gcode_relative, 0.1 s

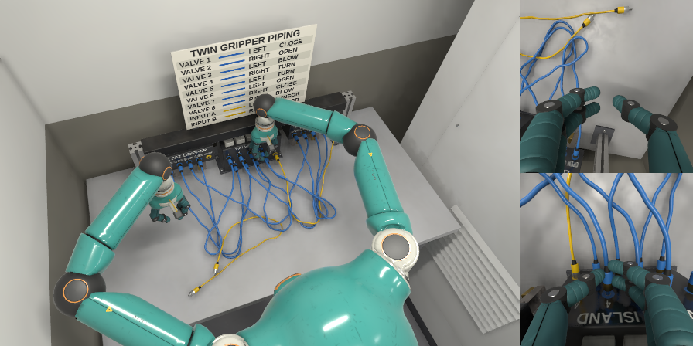R 621 -211 100, -2 0 -100, 21 98 0, 5, tips 0 -10 145, 12 10 146, -12 13 147. L 502 176 203, 1 0 -100, 0 100 0, 15, tips 0 17 146, 12 -16 146, -12 -15 147. Base. Camera -43 247 1128, 48 -32 -82, -53 -85 2

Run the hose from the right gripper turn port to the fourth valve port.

T1 G91 G1 X3.2 Y-0.7 Z-0.3 A0.0 B0.0 C0.0 S0.0
